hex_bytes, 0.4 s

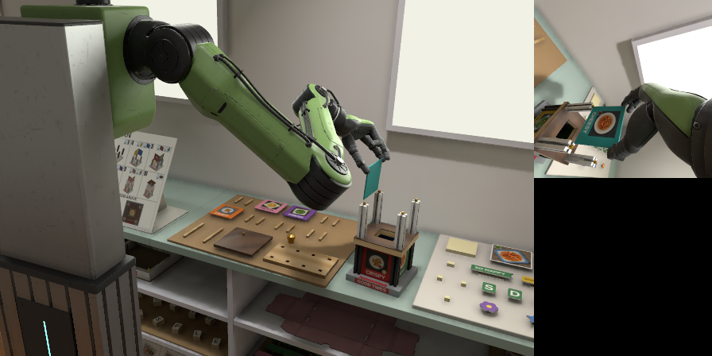R 267 379 1126, 56 75 -36, 61 -8 78, 80, tips 14 -1 124, 24 96 125, 6 91 125, -10 41 59. Base. Camera 685, 0 35 94, 100 -1 0

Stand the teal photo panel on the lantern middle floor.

81E7FB8247F47FD7E2531800800800800800800800800800800800800800800800
